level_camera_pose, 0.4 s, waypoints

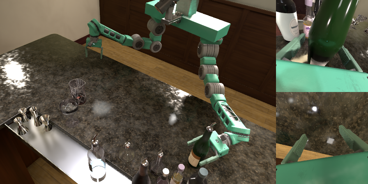R -282 901 1436, -6 99 -9, -100 -6 -1, 104. L 333 854 567, -91 24 -33, -34 0 94, 102. Base. Camera 954, 5 66 75, 100 -7 0
R430725609494599491400494499104 L583713392409524467466500594102 B500500500

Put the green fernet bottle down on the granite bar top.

L593711394408524468467499594104
